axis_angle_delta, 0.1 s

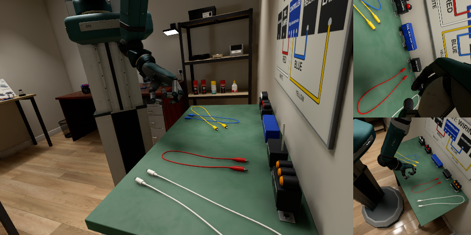R 367 160 152, 46 -23 -86, 44 90 0, 10, tips 18 29 106, 17 65 108, 6 43 74. Base. Camera 898 62 298, -92 22 -33, 27 95 -12

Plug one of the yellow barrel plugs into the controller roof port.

position: 0.0 0.0 0.0; rotation: -0.67 -0.19 -0.72 0.1; gripper: 1.0; thumb: 0.0 0.0 0.1; index: 0.0 0.0 0.0; middle: 0.0 0.0 0.0
base: 0.4 0.0 6.2
